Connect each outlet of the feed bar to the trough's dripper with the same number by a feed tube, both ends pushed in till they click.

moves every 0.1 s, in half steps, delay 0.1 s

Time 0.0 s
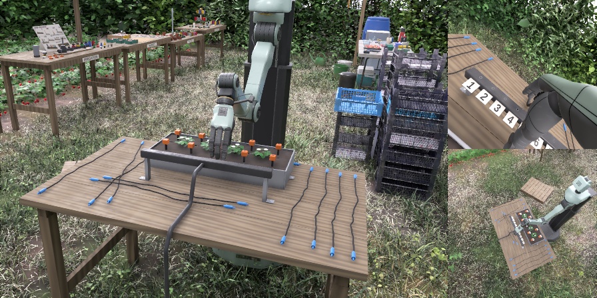C522 R507639600500600500480500402115t519487648i527625649m505626650r484626645e534630696

hold
R500496500
R500490500e500490500
R500480500e500478500
R500470500e501468502
R500462500e500462500
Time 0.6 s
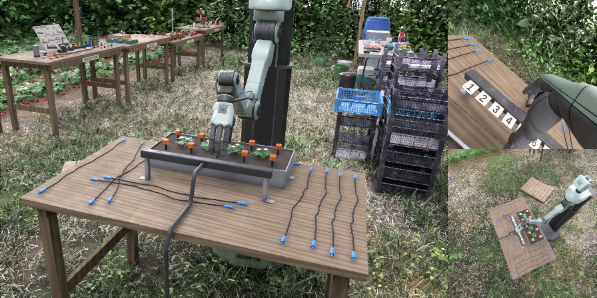C522 R507636600500600500480500402115t519487648i527625649m505626650r484626645e534628696

R500454500e499458498
R500450500e499456496
R500452500e499456496
R500458500e500460500
R500460500e500460500
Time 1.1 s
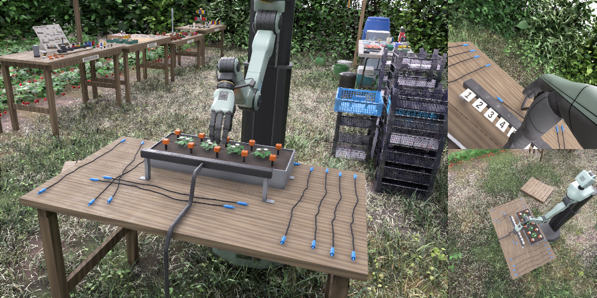C522 R507624599500600500480500402115t519487648i527625649m505626650r484626645e534616695

R500460500e500460500
R500462500e501460502
R500460500e501460502
R501458502e500460500
R500460500e500462500
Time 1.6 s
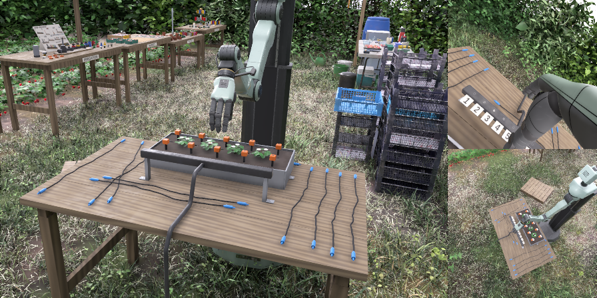C522 R507611600500600500480500402115t519487648i527625649m505626650r484626645e534604695

R500462500e500462500
R500462500e500462500
R500460500e500462500
R500464500e501462502
R500462500e500460500
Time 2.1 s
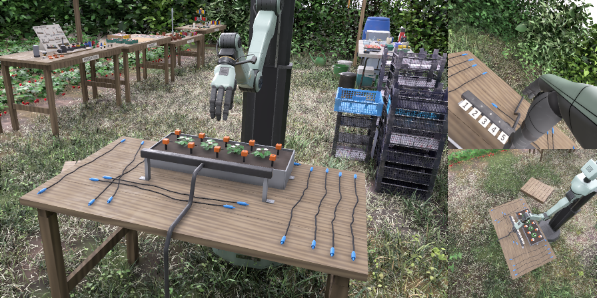C522 R507600600500600500480500402115t519487648i527625649m505626650r484626645e534594695

R500462500e500460500
R500460500e500460500
R500460500e500460500
R500460500e500460500
R500462500e501460502
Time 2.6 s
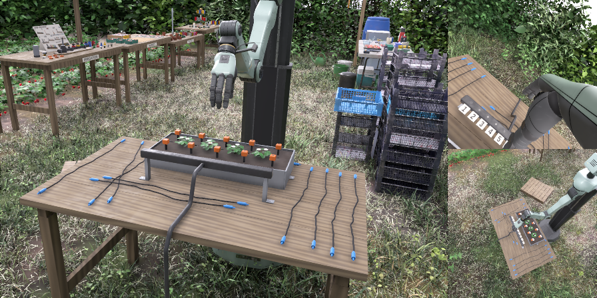C522 R506589599500600500480500402115t519487648i527625649m505626650r484626645e534582695

R500466500e501462504
R501474502e502468506
R501484502e501480504
R500494500
hold
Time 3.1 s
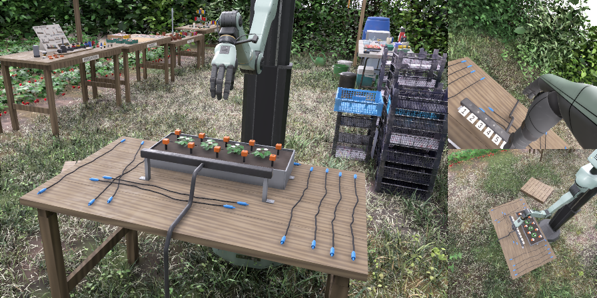C522 R507582600500600500480500402115t519487648i527625649m505626650r484626645e534573696

hold
hold
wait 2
Ri498500500m500490500r500497500
Ri496500500m500464493r500471500
Ri494500499m501438468r501436480
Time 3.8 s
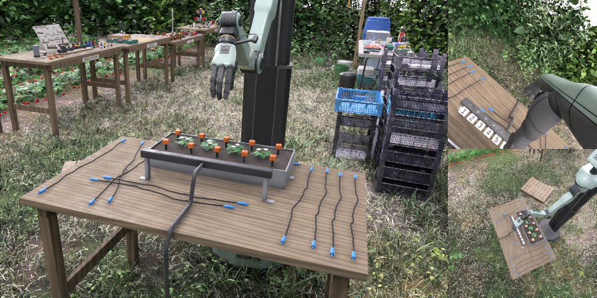C522 R507582600500600500480500402115t519487648i527625649m505623650r484625645e534573696

Ri494500499m502444451r502433450
Rm505470452r503460438
Rm502491474r501488460
Rm500498490r501499485
Rm500499497r500500496
